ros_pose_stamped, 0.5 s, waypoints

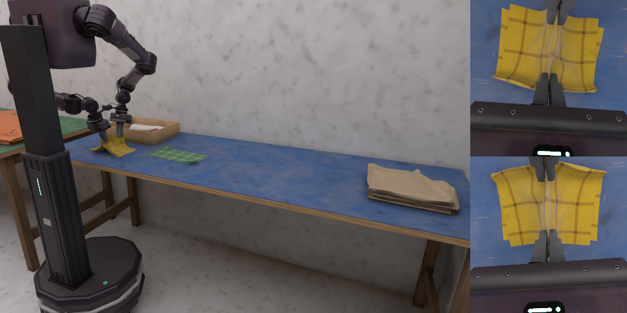R 325 13 74, -31 0 -95, -1 100 0, 3. L 231 15 73, 31 0 -95, 1 -100 0, 2. Base. Camera -946 -1266 576, 85 39 -35, 41 -91 0
right_pose: {position: {x: 0.3251, y: 0.0130, z: 0.0743}, orientation: {x: 0.007, y: -0.987, z: 0.000, w: 0.159}}
right_gripper: {position: 0.0030}
left_pose: {position: {x: 0.2312, y: 0.0153, z: 0.0733}, orientation: {x: 0.988, y: 0.005, z: 0.157, w: 0.001}}
left_gripper: {position: 0.0024}
base: {forward: 0.0000, left: 0.0000, turn_left: 0.000}

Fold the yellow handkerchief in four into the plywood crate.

right_pose: {position: {x: 0.3236, y: 0.0133, z: 0.0739}, orientation: {x: 0.007, y: -0.987, z: 0.000, w: 0.160}}
right_gripper: {position: 0.0049}
left_pose: {position: {x: 0.2314, y: 0.0138, z: 0.0732}, orientation: {x: 0.988, y: 0.005, z: 0.157, w: 0.001}}
left_gripper: {position: 0.0000}
base: {forward: 0.0000, left: -0.0001, turn_left: 0.000}
